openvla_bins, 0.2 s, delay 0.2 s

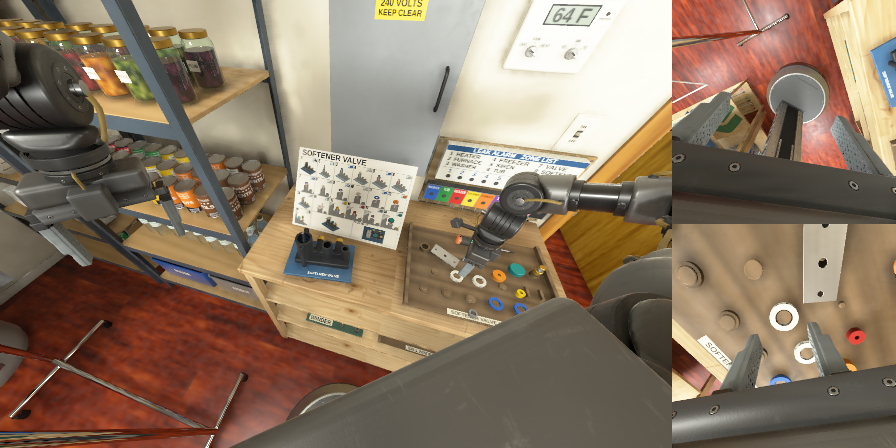R 402 130 696, 0 67 74, 55 -62 56, 50. L -316 26 352, -7 76 65, 82 -33 47, 110. Head -20 48. Camera 1524, 0 -67 -74

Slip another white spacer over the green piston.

128 138 139 128 131 131 116 128 128 128 128 128 128 255 128 128
